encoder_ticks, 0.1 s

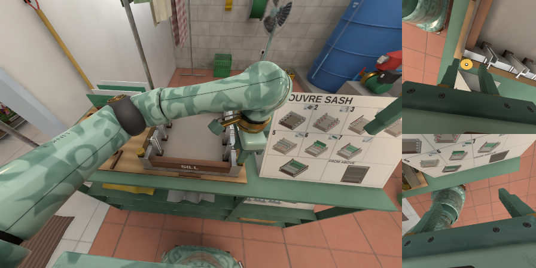R joints 158 73 -117 117 164 -134 94, 401 -364 1058, -1 -1 -100, -1 -100 1, 110. L joints 92 -3 -74 93 128 -134 -120, 424 -86 904, 0 -1 -100, 99 12 0, 37. Torso joints 215. Base. Head 5 50. Camera 198 7 1244, 64 6 -77, 9 -100 0
3845,2877,711,3378,3917,522,3114,110,3092,2010,1202,3108,3508,519,684,37,215,0,0,2048,2109,2616

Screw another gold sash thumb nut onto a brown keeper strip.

3845,2877,711,3378,3918,522,3115,110,3134,2089,1171,3173,3522,581,852,37,215,0,0,2048,2109,2616
